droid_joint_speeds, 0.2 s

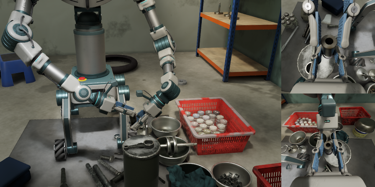R joints 82 10 -120 70 -152 -17 -151, 461 151 380, 1 89 -45, 100 0 1, 28. L joints 31 25 -22 75 76 -69 86, 461 164 313, 0 -73 -69, -100 -1 0, 35. Torso joints 71. Camera 1444 1 906, -90 18 -41, 19 98 0

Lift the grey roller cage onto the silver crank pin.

[-0.03, -0.06, 0.00, -0.08, 0.00, -0.02, 0.01, 1.00, 0.00, 0.00, 0.00, 0.00, 0.00, 0.00, 0.00, 0.74, 0.000]
